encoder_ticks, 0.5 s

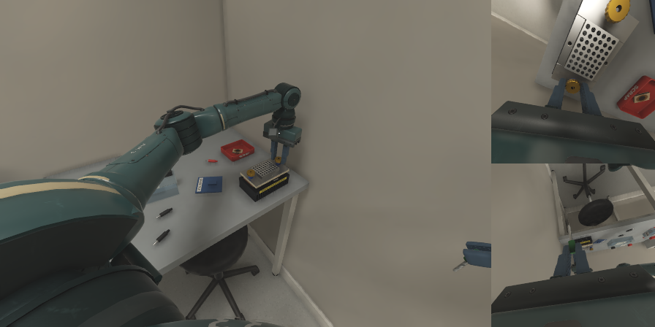R joints 112 70 -106 124 118 -49 -25, 409 -147 190, 21 67 -71, -95 32 2, 10. L joints 83 34 -75 65 80 -97 24, 587 261 93, 0 -1 -100, 9 100 -1, 29. Torso joints 315. Base. Head 36 37. Camera 100 51 457, 65 47 -60, 58 -81 0
3328,2840,847,3453,3387,1489,1763,10,2994,2439,1198,2783,2959,940,2320,29,315,0,0,2048,2454,2467

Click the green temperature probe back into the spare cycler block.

3327,2840,847,3453,3387,1490,1763,0,2971,2433,1243,2782,2927,919,3102,31,315,0,0,2048,2454,2467
